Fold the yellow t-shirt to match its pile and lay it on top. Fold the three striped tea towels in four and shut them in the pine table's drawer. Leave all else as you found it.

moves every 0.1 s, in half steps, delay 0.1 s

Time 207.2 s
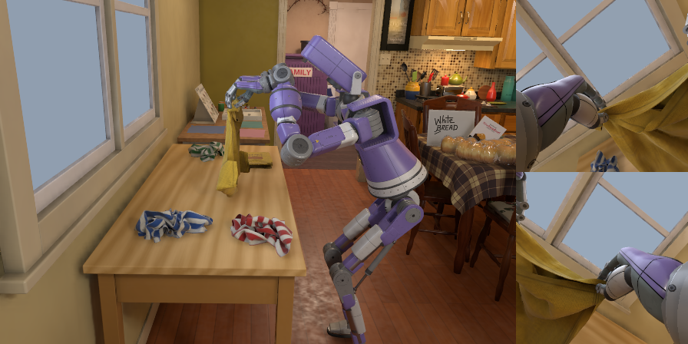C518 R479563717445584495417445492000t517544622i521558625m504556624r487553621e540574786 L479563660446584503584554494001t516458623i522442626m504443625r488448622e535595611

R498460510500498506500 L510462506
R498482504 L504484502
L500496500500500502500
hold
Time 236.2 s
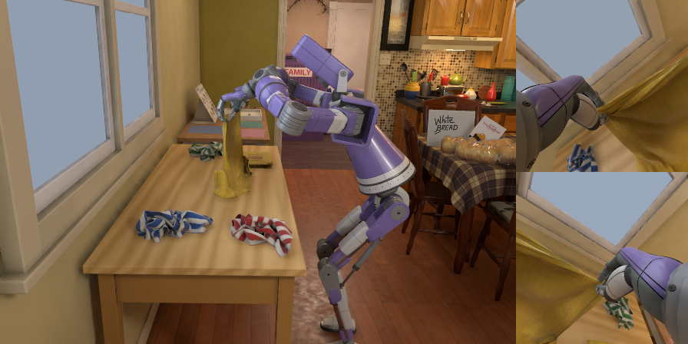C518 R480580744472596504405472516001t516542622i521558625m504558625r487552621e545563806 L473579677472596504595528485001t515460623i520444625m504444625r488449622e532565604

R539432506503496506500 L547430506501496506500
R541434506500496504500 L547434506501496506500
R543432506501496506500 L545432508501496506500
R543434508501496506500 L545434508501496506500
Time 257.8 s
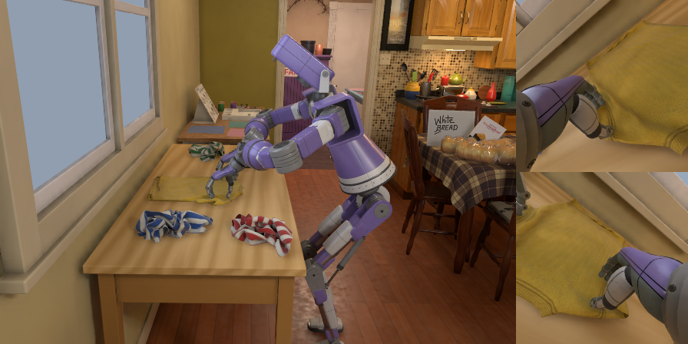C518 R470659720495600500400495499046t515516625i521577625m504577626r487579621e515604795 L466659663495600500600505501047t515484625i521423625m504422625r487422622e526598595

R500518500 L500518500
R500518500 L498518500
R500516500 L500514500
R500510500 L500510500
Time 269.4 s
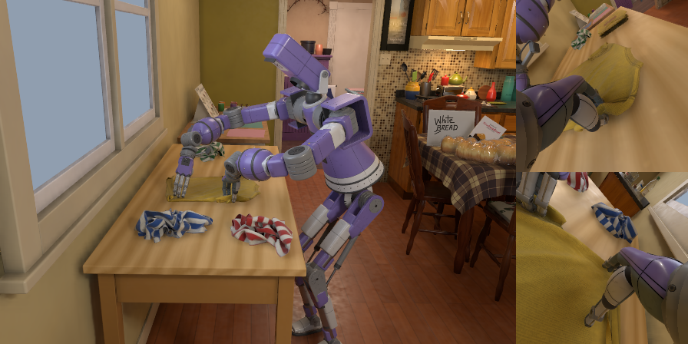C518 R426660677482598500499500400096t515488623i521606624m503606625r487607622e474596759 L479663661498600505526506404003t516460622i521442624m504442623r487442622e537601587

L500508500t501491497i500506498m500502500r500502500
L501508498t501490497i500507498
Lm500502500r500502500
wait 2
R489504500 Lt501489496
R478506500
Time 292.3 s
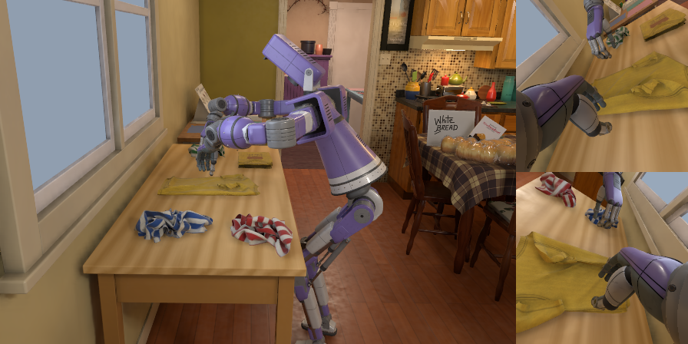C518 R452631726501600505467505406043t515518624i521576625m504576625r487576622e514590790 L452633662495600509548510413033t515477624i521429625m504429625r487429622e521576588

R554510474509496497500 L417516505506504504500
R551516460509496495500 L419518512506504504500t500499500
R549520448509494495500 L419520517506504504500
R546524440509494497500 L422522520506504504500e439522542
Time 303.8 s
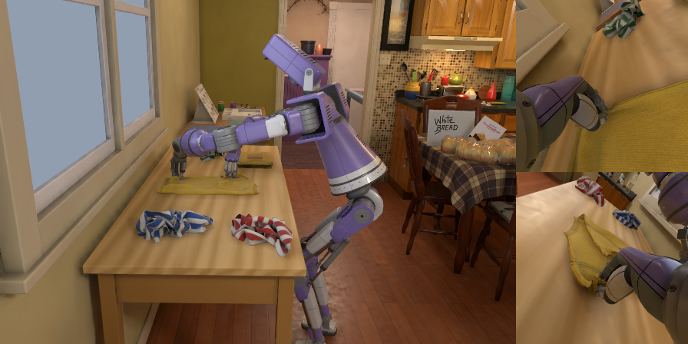C518 R476663741498600495478494403005t516541621i521559623m504562623r487562622e537605811 L414663727498600505539506408001t516457621i521443624m504441623r487442621e473597651

R499508496i500496499m500498500r500498500 L502510495m500502500r500502500
R501506496t501506498m500498500r500498500 L502510493t500494498i500507498m500503500
R501506496i500496499 Lr500502500
R499506496t501507498 L502510495t500493498i499507498
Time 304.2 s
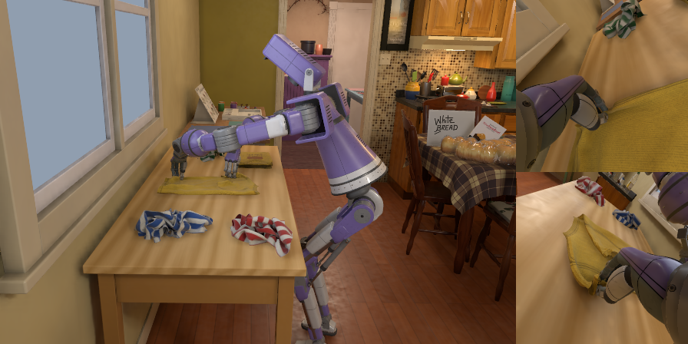C518 R476663740498600495478494403003t516541621i521558623m504560623r487559622e537605810 L414663727497600505539506408000t516457621i521443624m504442624r487444622e473597651

Rm500499500r500499500 Li499508498
Rm500499500 Lm500502500r500501500
Ri500495499m500498500r500499500 Lt501492497i500509497m500503499r500501500
Rt501507498 Lr500502500
Rt501508498 Lm501503499
R500508500i499494499m500498500r500499500 Lt500491497i499509497
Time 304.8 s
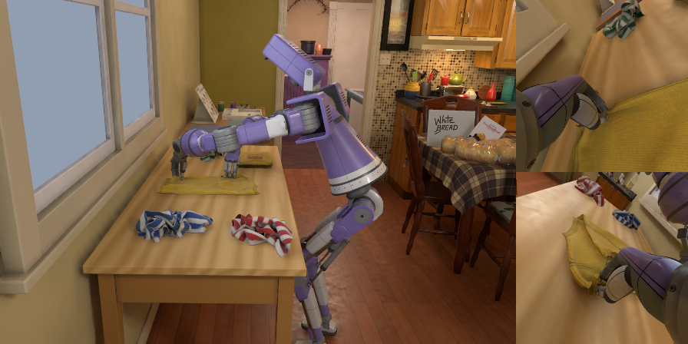C518 R476663739498600495478495403002t516541622i521558624m504559624r487557622e536605810 L415663726498600505539506408000t517458622i521443625m504444624r487447622e473597650

Rt501509497
R499504498m500497499r500499500 L501508496500502500500m500503499
R499498498502500499500t501510496i500493498r500498500 L501506496
R500486494504498499500 L500500494504502501500
R502472487506498498500 L500492489507502502500i500510497r500501500
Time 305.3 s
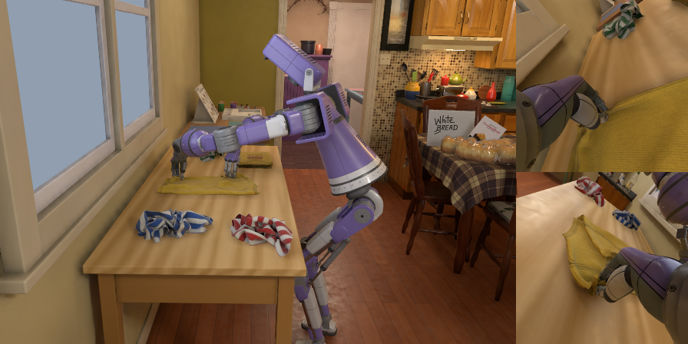C518 R476662739499600495478495403002t516541622i521557625m504558624r487555622e536604810 L415663726497600506538507408000t516457622i521443625m504444624r487447622e474598649

R501460480506498498500m501497499 L502486487510504505500
R500460477506496498500 L502482487513504506500t500490496
R500464472508496497500 L501482485515504505500m500504499
R500468466510496498500t501510496 L500486483517504505500i499510496
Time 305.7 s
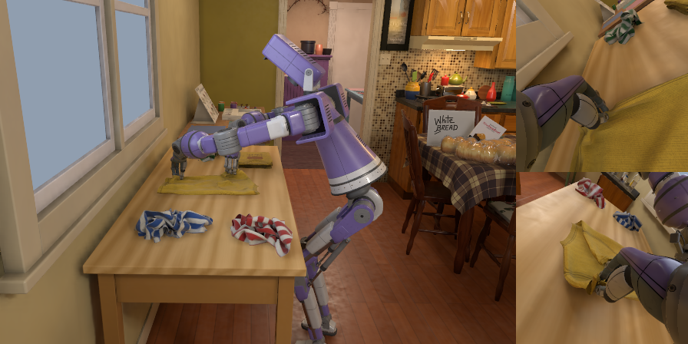C518 R476655735500600499480499402002t516541622i521557625m505557624r487554622e532600808 L415660724495599514536515408000t517458622i522444625m504444624r487448622e475599643

R501472461512496498500 L500486483517506506500
R499478458512496498500 L499490481517506506500t500489496r500501500
R499482456512496498500e460474468 L499492481519506506500
R501488455512498498500 L499496479519504506500
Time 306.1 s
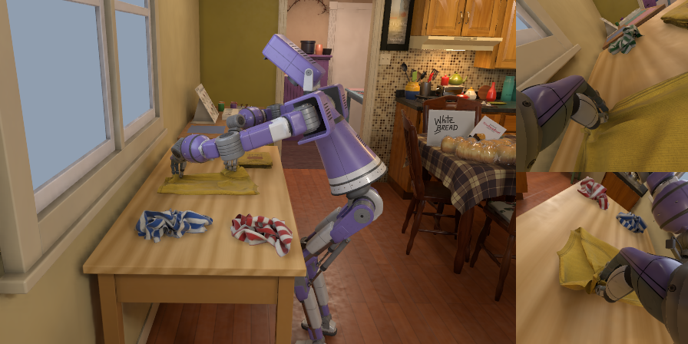C518 R476649727502600508483508402002t516541622i521557625m505557624r487554622e524595802 L415657721491596526531527409000t516458622i522444625m504445625r487449622e478603637

R500492453514496497500 L501498478519504506500
R499500451516496498500 L500500477519504506500
R500508453518494498500 L500504477519506506500
R500514453518494498500 L500506477521506505500
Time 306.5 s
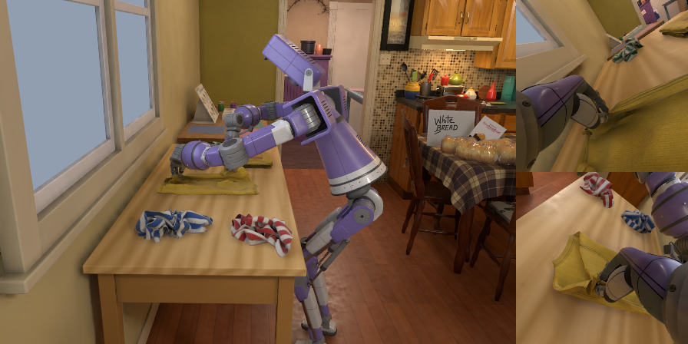C518 R476648718503598518485519403002t516541622i521557625m505557624r487554622e516592792 L415656717488591539527541413000t516458622i522444625m504445625r487449622e482609633

R501516455518494498500 L500506477521506505500
R501518457519494499500 L500508477519506506500
R502522459519494499500 L500510477517506505500
R501528461518496498500 L500512477514506503500
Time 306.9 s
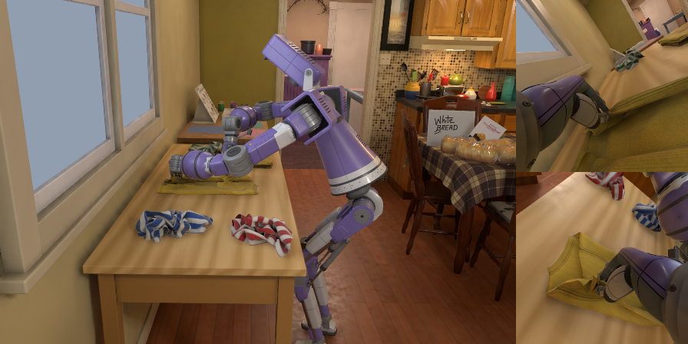C518 R476651711503595530489530405002t516541622i521557625m505557624r487554622e511591783 L414657713487585551522553418000t516458622i522444625m504445625r487449622e485614632

R500528464516496498500 L499512479511504502500
R500524472513496500500 L500510483510502503500
R502516482508496499500 L500508489505502502500
R502508493 L500504494
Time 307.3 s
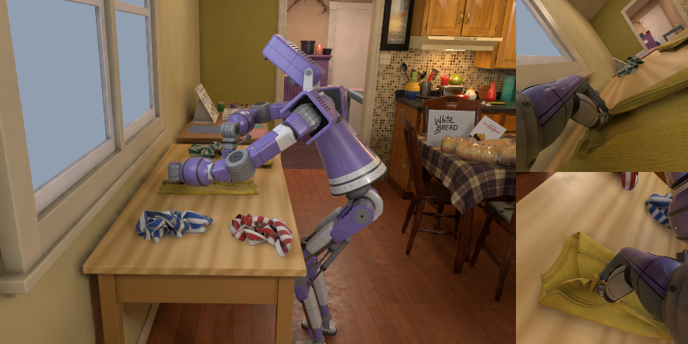C518 R476656704503591541493541409002t516541622i521557625m505557624r487554622e507592771 L414659709487580559518560422000t516458622i522444625m504445625r487449622e487618633

R499504498500500500500
hold
R500500500
hold
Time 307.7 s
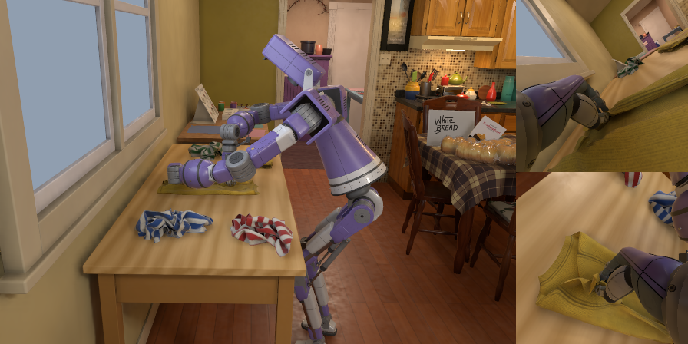C518 R476657703503591542493542410002t516540622i521557625m505557624r487554622e506592769 L414660708486579559517561423000t516458622i522444625m504445625r487449622e488619633

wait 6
R501498502496500501500 L499500503t500490496
R499498504492500501500e504496518 L499500504499500498500i499509497
R501496508487500500500t500506498i500495498m500499500r500501500 L500498506497500499500t500494498i499506498m500502499r500498500
R501496508483500500500t499497501i500501500m499503501r500506500 L499498504496500499500t499502501i499501500m500498500r500494500
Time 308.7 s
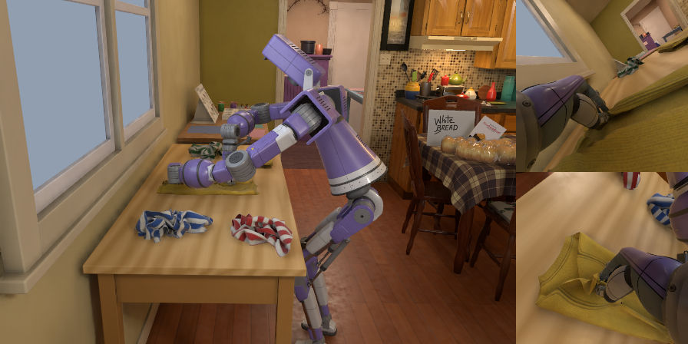C518 R476657703503592540493540409002t516541622i521557625m505557624r487554622e507592771 L414660708487580559518561422000t516458622i522444625m504445625r487449622e487619634

R502494510479500501500t499490502i500506500m499507501r500510500 L499498503495500498500t499509502i499496500m500495500r500491500
R502494510475502503500i500505501m500505501r500507500 L499498503493498498500t499508502i500497500m500496500
R501492508474502503500t499487502i500510501m500508501r500509500 L501500502493498498500t499510501i500494500m500495500r500493500
R501494508473502501500t500496501i500503501m500502501r500502500 L500502500491498499500t499504500i500497500m500498500r500497500
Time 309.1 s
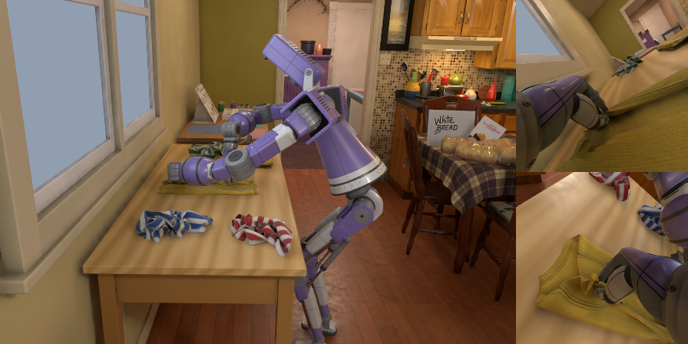C518 R476656705502597524492524403016t515532624i521562625m504563625r487563622e511596782 L414659709487582555519557420009t515465624i521441625m504440625r487441621e487617633

R503494508473500501500t500493500i500507500m500506500r500507500 L499500498490498497500t500504500i500496500m500496500r500496500e493482492
R503496508471502502500t500499500i500500499m500501500r500501500 L499498498490498497500i500498500m500498500
R502496506469502503500t500494500i500506500m500506500r500506500 L501498496489498498500t500504500i500497500m500496500r500496500
R502500506469502503500t500499500i500501500m500501500r500501500 L500500494484500497500
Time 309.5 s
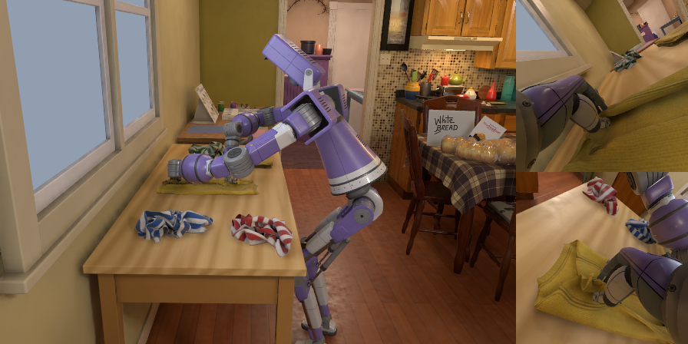C518 R477655705500600507491507401027t515526625i521568625m504568625r487569622e515600788 L414659708488585550521552417017t515469624i521437625m504437625r487437621e486614632

R503504501467502503500t500494500i500507500m500506500r500506500 L499498485481498494500t500503500i500497500m500497500r500497500
R503506497467502503500t500499500i500501500m500501500r500501500 L500498477478498493500t500502500i500497500r500498500
R504506488471502502500t500493500i500506500m500506500r500506500 L500496470478498493500i500498500
R503504478479502501500t500498500i500501500m500501500r500501500 L499496468479498495500t500501500m500499500r500499500
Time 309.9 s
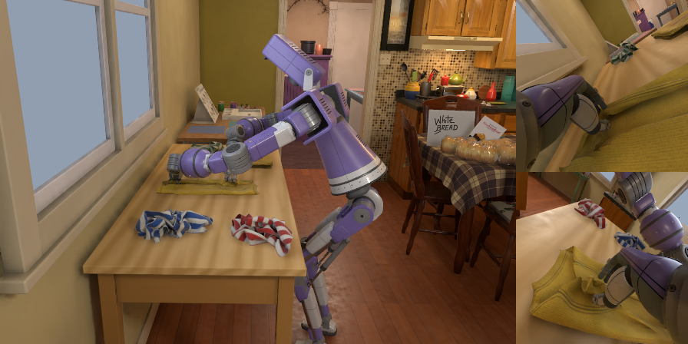C518 R477655705498598482490481402036t515522625i521573625m504572626r487573622e524610795 L414659704491592537524538411024t515473624i521433625m504434625r487433622e484608629

R501504463487502500500t500496500i500504500m500504500r500504500e496512484 L500496470482500496500t500501500
R501504451496502501500t500499500i500501500m500501500r500501500 L500496472484500497500t500501500i500499500m500499500r500499500
R501502444500502500500t500498500m500502500r500502500 L500496477486500497500
R500502442500502500500t500499500 L499496479488500496500t500503500i500497500m500497500r500497500
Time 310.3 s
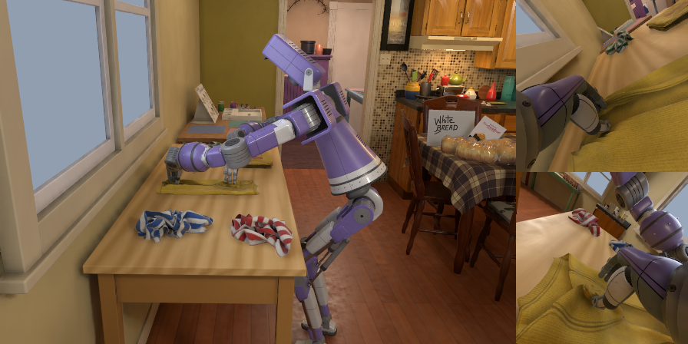C518 R478656696497597474489474404043t515518625i521576625m504576626r487576622e522612790 L414659698493597525525526407026t515473624i521433625m504433625r487432622e483603627

R500502442500502500500 L499492481488502496500
R501502444500504500500t500501500m500499500r500499500 L500488483490502497500t500503500m500497500
R501500444r500499500 L503482486490504497500t500504500i500497500m500497500r500497500
R502500446500504500500 L506478487490504497500
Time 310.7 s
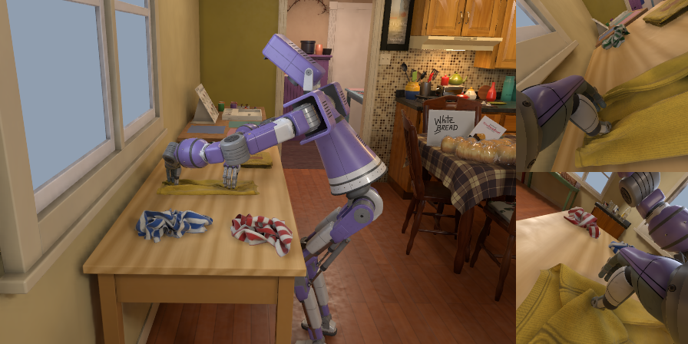C518 R478656686497597474487474404044t515517625i521576625m504576626r487577622e519613784 L414657694496598518525519405031t515476624i521430625m504430625r487429622e482601626

R501500457500506500500 L505472492489504498500t500506500i500494500m500494500r500494500
R502498470503510501500t500499500i500501500m500502500r500502500 L506472494489506498500t500502500i500498500m500498500r500498500
R501490485504516501500e487482494 L508472499491506499500t500507500i500493500m500493500r500493500
R501478496508520497500t500498500i500502500m500502500r500502500e488476502 L510476503495508498500t500502500i500498500m500498500r500498500e494480500
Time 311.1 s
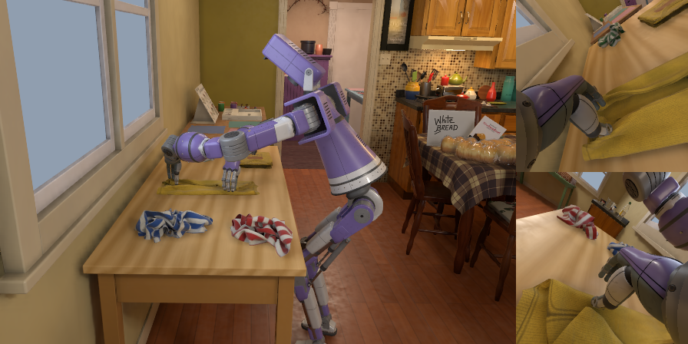C518 R478656676495597476482475405043t515518625i521576625m504576626r487577622e515612777 L416652692498599510521510403041t515481624i521425625m504425625r487425622e481596625

R502470506508522497500t500498500m500502500 L509480507497508499500t501507500i500493500m500493500r500493500
R501464508508522497500t500498500i500502500r500502500 L510480509497508499500t501502500i500498500m500499500r500498500
R502464510508524497500t501497500i500502500m500502500r500502500 L512484509496508499500t500507500i500493500m500493500r500493500
R501466508509524497500 L510486509496508499500t500502500i500499500m500498500r500499500
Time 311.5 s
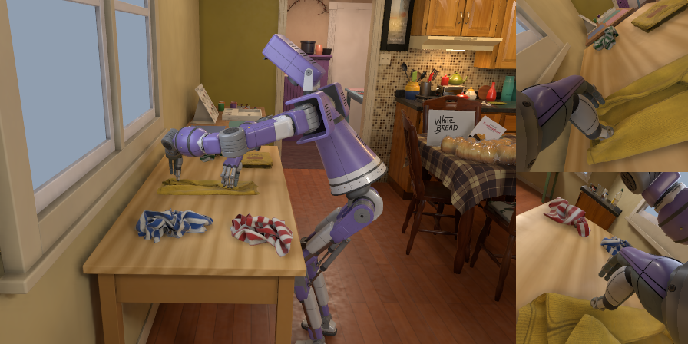C518 R478651677494598481469480407047t514516625i521578625m504578626r487578622e514609778 L418648693499600508517508402052t515486624i521420625m504420625r487419622e481594625

R502474510508524497500t500497500i500503500m500503500r500503500 L508490510497506499500t500507500i500494500m500493500r500494500
R502482510508526497500i500502500m500502500r500502500 L507496508497506499500t500502500i500499500m500499500r500498500
R502490516505530496500t500496500i500505500m500504500r500505500 L509500507497506499500t500507500i500493500m500494500r500493500
R502492516505532496500t500498500i500502500m500502500r500502500 L509500507498506501500t500502500i500498500m500498500r500498500
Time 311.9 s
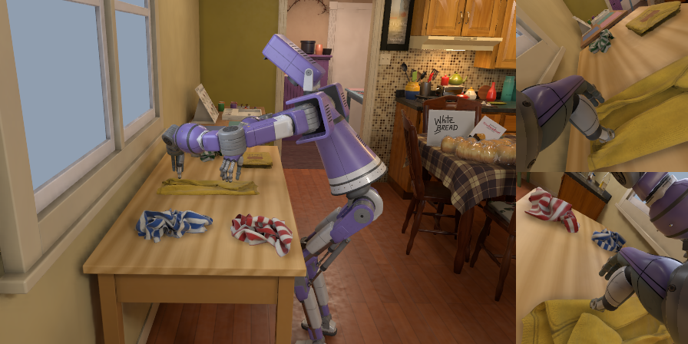C518 R478645680493599488452486413053t515513625i521581625m504581626r487581622e513606778 L419646695500600506512506401062t515491624i521415626m504415625r487414622e480593626

R501494521503534497500t500494500i500505500m500505500r500505500 L509500507500504500500t500507500i500493500m500493500r500493500
R501494521503536497500t500498500i500502500m500502500r500502500 L506500506500504500500t500502500i500498500m500498500r500498500
R499496526505536496500t500494500i500506500m500506500r500506500e501500504 L506500506500504500500t500507500i500493500m500493500r501493500
R500496528505534496500t500497500i500503500m500503500r500503500 L506500506498506501500t500502500i500498500m500498500r501498500
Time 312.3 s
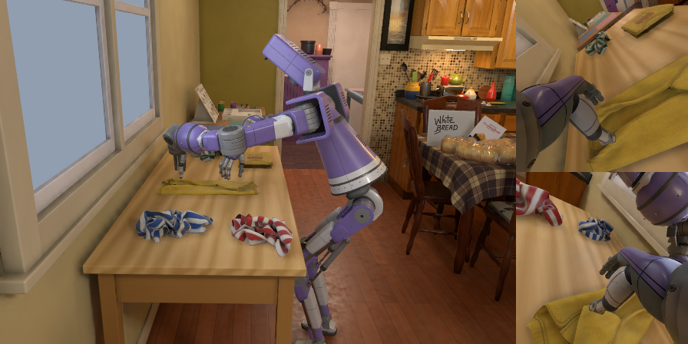C518 R478644684494599492430490429062t515509625i521585625m504585626r487586622e514608779 L421646696500600505508505400072t515497624i521409626m504409625r487409622e480593627

R500496530503532497500t500493500i500506500m500506500r500506500 L505500507498506501500t500507500i500493500m500493500r500493500
R501498532503534497500t500497500i500502500m500503500r500502500 L505500507499506498500t500503500i500498500m500497500r500498500
R501498532505534496500t500494500i500506500m500506500r500506500 L505500507499504498500t500508500i500493500m500492500r500493500
R499498532505532496500t500497500i500503500m500503500r500503500 L502500506500504500500t500503500i500498500m500497500r500497500
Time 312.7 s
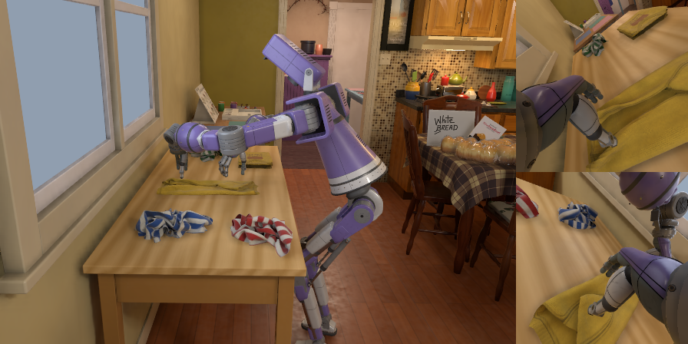C518 R478643691495600496415493448073t515503625i521590626m504591626r487591622e515609779 L423646697500600504504504400085t515503624i521404626m504403625r488403622e479593628

R500500528503526497500t500495500i500505500m500505500r500505500 Lt500507499i500493499m500493500r500492500
R500500523501520497500 L501500502500504500500t500505498i500494498m500494500r500493500
R500500513502512499500
hold
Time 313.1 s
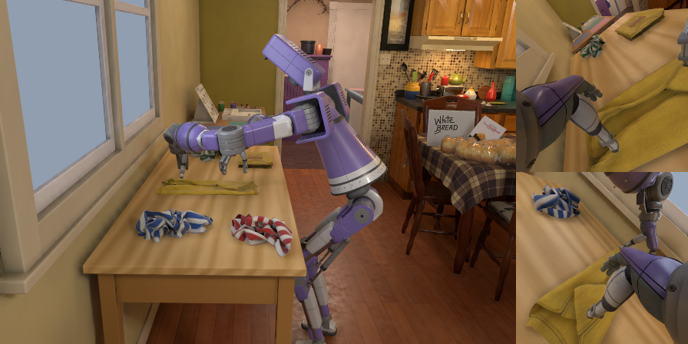C518 R478643696496600498407496464083t515498625i521596626m504596626r487596622e516610780 L423646698500600504501504400096t515511623i521396625m503395625r488394622e479593629

hold
hold
R500500500499506498500 Li500496499r500501500
R501500502499514498500r500501500 Lt500499501i500497499m501501500
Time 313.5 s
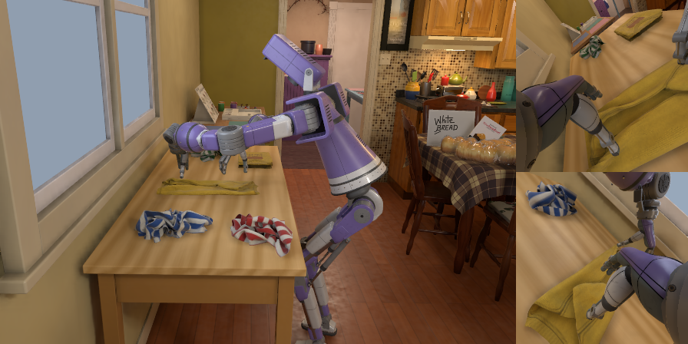C518 R478643697496600499406496465084t515497625i521596626m504596626r487596622e515610779 L423646698500600504501504400096t515512622i521398625m503394625r488393622e479593629

R501502502500524500500e494502483 L501502497
R501504502500532500500t500499500i500501500m500501500 L501504497t500499501r500501500
R499504503500536500500 L503508497m500501500
R499506503500536500500i500501500r500501500 L501510497t500499500i500501500r500502500
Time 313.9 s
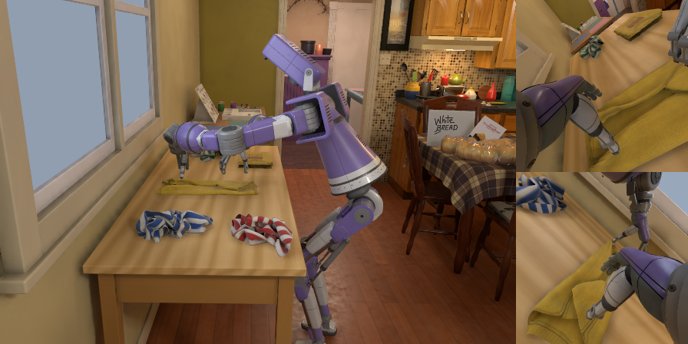C518 R479643697497600499402497483085t515497625i521596626m504597626r487597622e514611775 L423646698500600504501504400096t515511623i521395625m504395625r488394622e479593629

R501508502500534500500 L501514497498498501500
R501510502502534499500t500499500i500501500m500501500 L501514497t500499501i500502501m500502500
R499512503502536499500e495508468 L501516497
R501512502500536500500m500502500r500501500e492496471 L499518498t500498501r500501500
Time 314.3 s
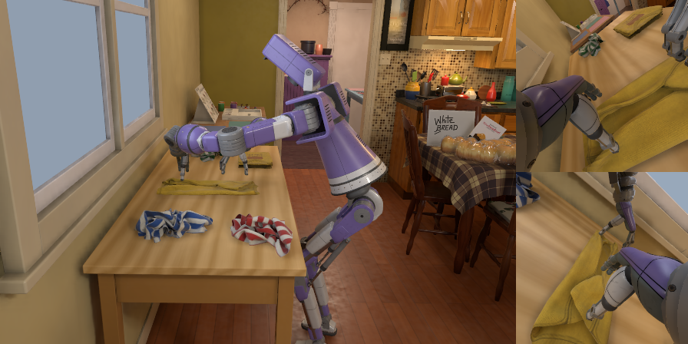C518 R479645698497600500400497505086t515496625i522597626m504597626r487598622e514614770 L423649697500600503502503400096t515510624i521396625m504396625r488396622e479594628

R499514503500536500500e489488474 L500520500
R499520504502534499500e487486477 L500522500i500501500m500501500
R501536502502530499500e488486479 L500532500t500495501r500501500
R501550502500528500500e496498482 L500538500t500499500m500501500
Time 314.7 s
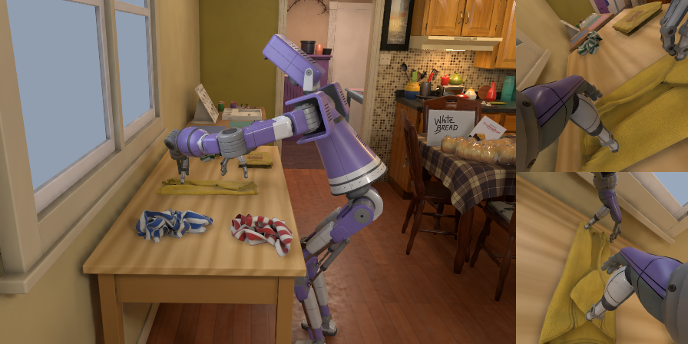C518 R478649698498600501405497532088t515495625i522598626m504599626r487599622e512611764 L423653697500600503502503400095t515508624i521399626m504398625r488397622e479597629

R499550503500522500500e503510486 L500534500m500501500
R499538503500514500500 L500524500
R501520502 L500512500
hold
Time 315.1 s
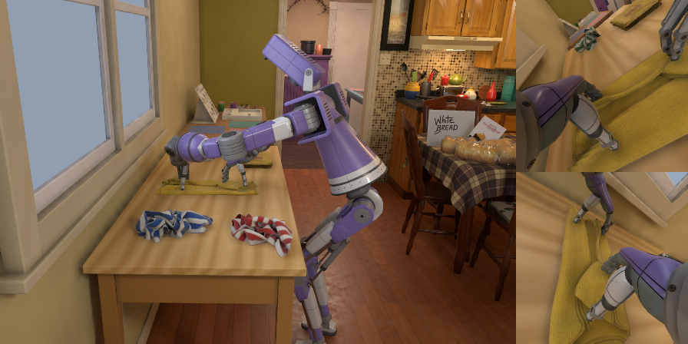C518 R478658699498600502411497545088t515495625i522598626m504599626r487599622e512614761 L423659697500600503502503400094t515507624i521398625m504399625r488398622e480599630

hold
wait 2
R500504500 L500504500
R500512500 L500508500
R500514500 L500512500
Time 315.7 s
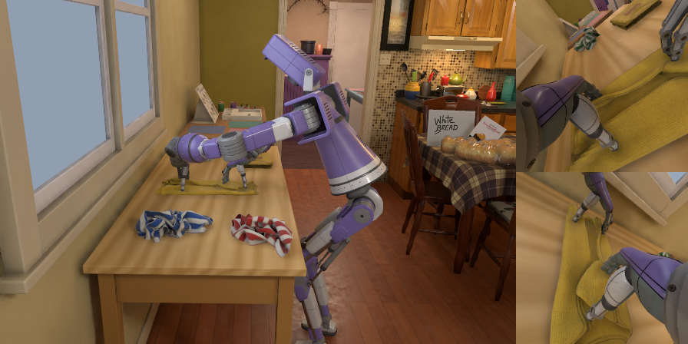C518 R479659699498600502411497545088t515495625i522598626m504599626r487599622e513614762 L423660697500600503502503400094t515507624i521398625m504399625r488398622e480599630

R498510501 L500508500
R498506501 L501506502
R500504500 L501506502
R500504500 L500506500
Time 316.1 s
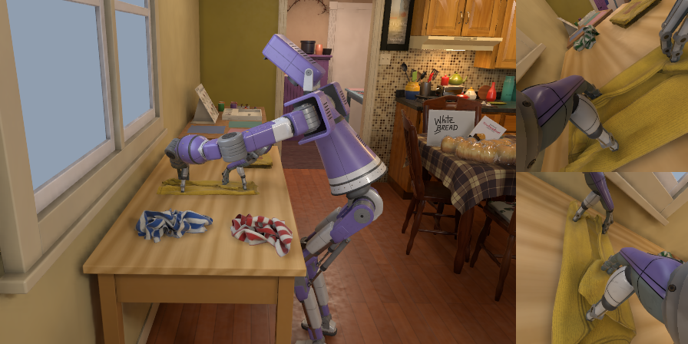C518 R478661699498600502411497545088t515495625i522598626m504599626r487599622e513615762 L423662697500600503502503400094t514508624i521398625m504399625r488398622e480600631

Ri499501500 Lt501500500
Rm501499500 L500504500
R500502500
Rm501500499r501499500
Rt501505501i500497501m500499500r500495500 Lt501499501
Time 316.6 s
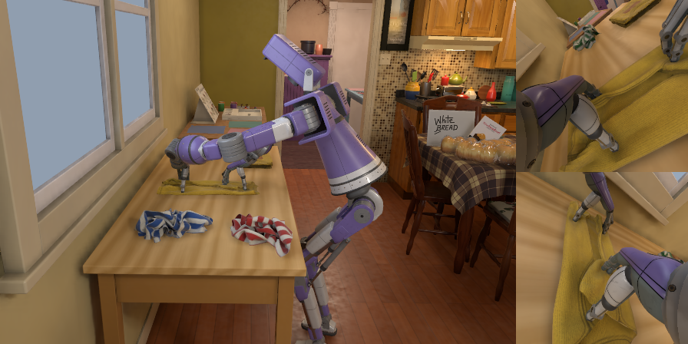C518 R478661699497600502411497545089t515495625i521599626m504599625r487599622e513615761 L423662697500600503502503400095t514508624i521398625m504399625r488398622e480600631

Rt501510501i500494501m500498500
Rt501511502i500494501m500497501
hold
Rt500502500r500498500
Rt499497499i500499500 Lt502499500
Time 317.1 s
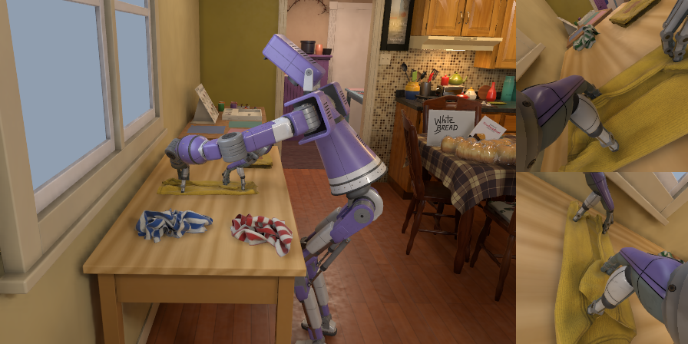C518 R478661699497600502411497545075t516505627i521595626m504596626r487594622e513615762 L423662697500600503502503400094t515508624i521398625m504399625r488398622e480600631

Rt499496499i500500499
Rt500495499i500501499m500501499
hold
Rm500500499r500499500 Lt501498501
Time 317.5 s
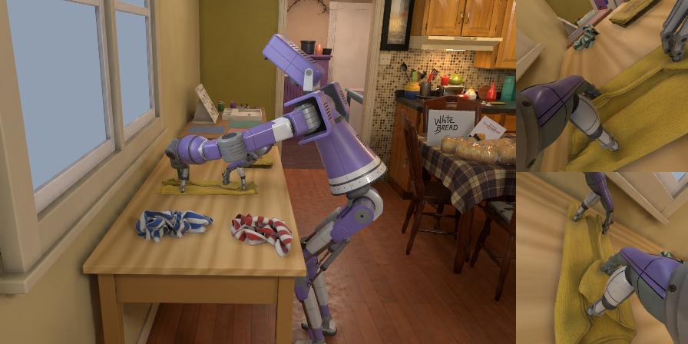C518 R478661699497600502411497545080t515501625i521596625m504597625r487593622e513615762 L423662697500600503502503400095t515508624i521398625m504399625r488398622e480600631

R501502502500498500500 L501504497502498499500
R502502510500494500500r500498500 L504504494500492500500
R504504518500486500500 L507506489500486500500
R506504528500478500500 L511506483500478500500
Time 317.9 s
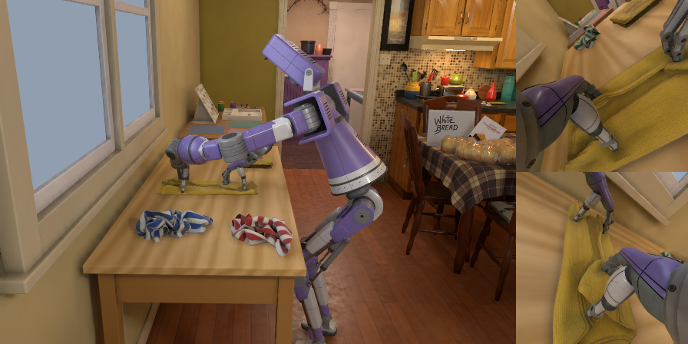C518 R479661700497600502410497543081t516500625i521596625m504596625r487592622e513615763 L423662697500600503504503400093t514507625i521398625m504399625r488398622e480600630

R505502532500474500500t499499499 L512506481502474499500t502499500
R504502535500474500500 L516506479502472499500t503500500
R502504535499474498500 L518506481502472499500
R500504534499474498500t500501500i500498500m500499500r500498500 L518506481502472499500t503501500
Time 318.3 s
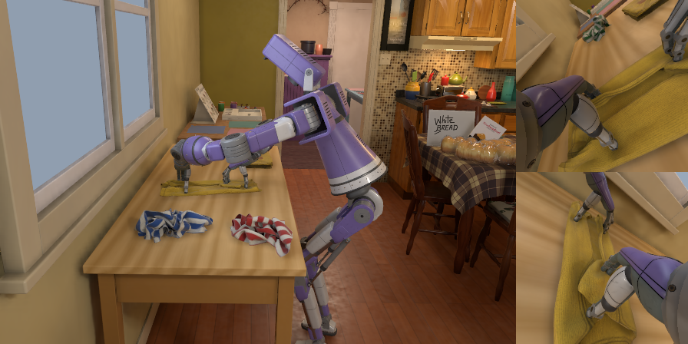C518 R480661706497600501403496525082t515499624i521596625m504596625r487591622e516613776 L426662693499600502523503403092t514506625i521398625m504399625r488398622e485598621

R500504534500472500500 L519506482502472499500t503501500
R499504532500472500500m500498500 L521506482502472499500t503501500
R500504534502472499500i500498500 L523506481502472499500t503501500
R500504534501474497500t499501500r500499500 L524506483502472499500
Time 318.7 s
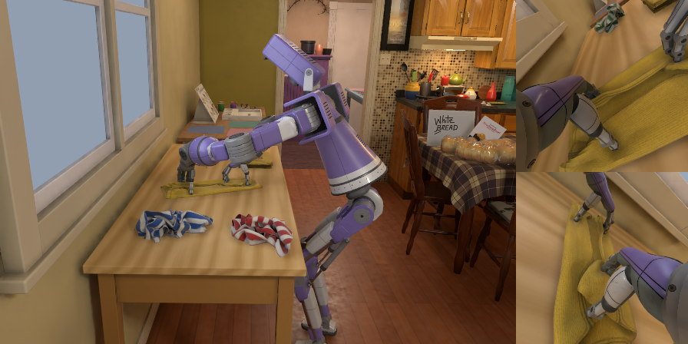C518 R480661713496600500400496506080t516499624i521595625m504595625r487590622e519609788 L430662690498600503541503409093t515507625i521398625m504399625r488398622e489596614

R497504533499474498500t499502500 L524506485502472499500
R495504532499474498500r500499500 L526506484500472500500t502501500
R494504530500472500500m500499500r500498500 L529506485500472500500
R494504530500472500500i499498500 L529506485502472499500
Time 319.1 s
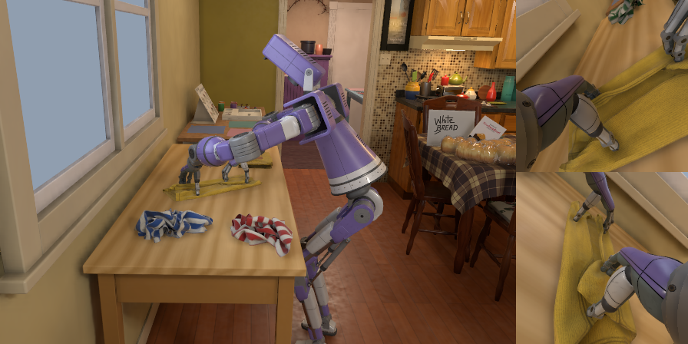C518 R479661718497600500401497489079t516501624i522594625m504594625r487589622e523606795 L434662687498600502556503417094t515507624i521398625m504399625r488398622e492594610

R491506529500474500500t499501500 L529506485502472499500
R491506529501474497500 L529506487502472499500
R489504529501472497500t499502500m500499500r500499500 L530506489502472499500t502500500
R489504528500472500500i500498500 L531506491500472500500
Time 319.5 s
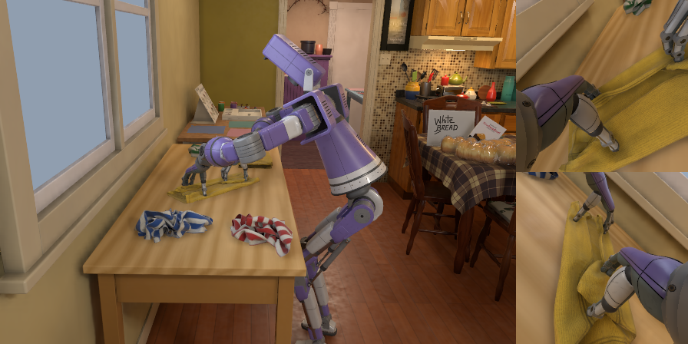C518 R478661725497600499406497467077t516501624i521593625m504593625r487588622e528601805 L440662684498600502573503431095t515508624i521398625m504399625r488398622e497594604

R486506526500474500500m500499501 L531506491500472500500
R486506526500474500500m500499501r500499500 L533506492502472499500t502500500
R485504524501474497500t499502500i500498500r500498500 L533506492502472499500
R485504524501472497500i500498501m500499500 L534506494500470500500
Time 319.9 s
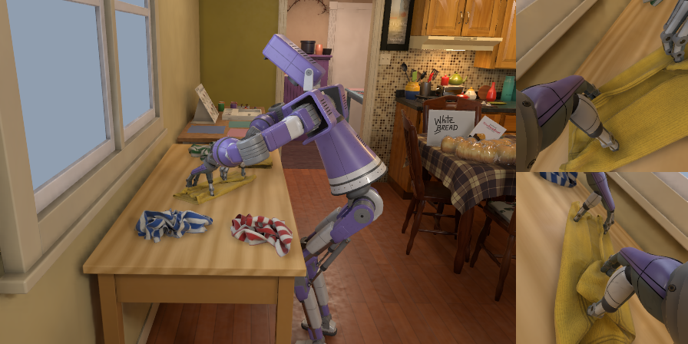C518 R476661729497600498414496450075t516502624i521592625m504592625r487587622e531596809 L447662683498600502584503446094t515507624i521398625m504399625r488398622e499595602

R485506523500472500500 L535506496500470500500
R484506521500474500500i499498501m500499500 L535506498500472500500
R483506519502474499500 L535506498500472500500
R482506519502474499500 L534506500501472502500
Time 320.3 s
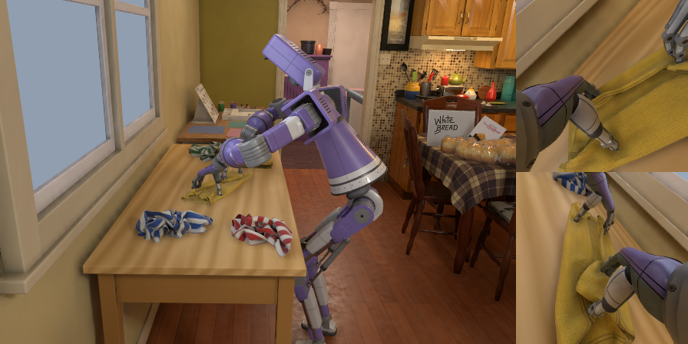C518 R473661733497600498425496434073t516503624i521592626m505592625r487586622e531590810 L453662682498600501593503464094t515507624i521398625m504399625r488398622e500597602

R481506518502472499500 L536506500501472502500
R483506517502474499500i500498500 L537506502500472500500
R482504515502474499500 L537506503500472500500t501501500
R481506513501472497500 L538506505500472500500
